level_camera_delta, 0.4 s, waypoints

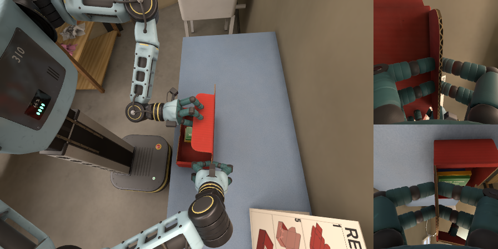R 14 549 88, 6 82 57, -99 0 11, 0, tips 19 -6 108, 19 7 108, -19 7 108, -19 -5 107. L 4 479 241, 100 1 -8, 1 -100 0, 0, tips 19 6 108, 19 -7 107, -19 -7 107, -19 6 108. Base. Camera 682, -11 91 39, 99 12 0

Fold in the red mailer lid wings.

R500500500500500500500t500510491i500483484m500485485r500514487 L498507500498500468500t500489490i500516487m500515488r500484484 B500500500
